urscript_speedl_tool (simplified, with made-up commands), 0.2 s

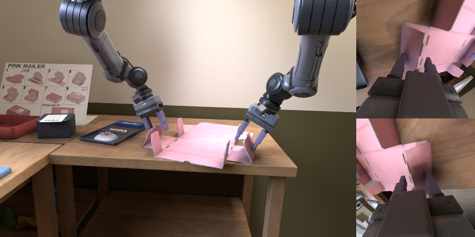R 233 281 856, -40 90 15, 84 43 -32, 52. L -67 281 970, 40 90 -15, 85 -43 -32, 52. Base. Camera 1130, 1 24 97, 100 -2 0

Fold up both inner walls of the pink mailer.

right: speedl(in_tool([-0.001, 0.054, 0.083, -0.71, 0.04, -0.02]), a=5)
right: rq_move(115)
left: speedl(in_tool([0.003, -0.054, 0.083, 0.73, 0.03, 0.00]), a=5)
left: rq_move(114)
set_base([0.000, 0.000, 0.00])
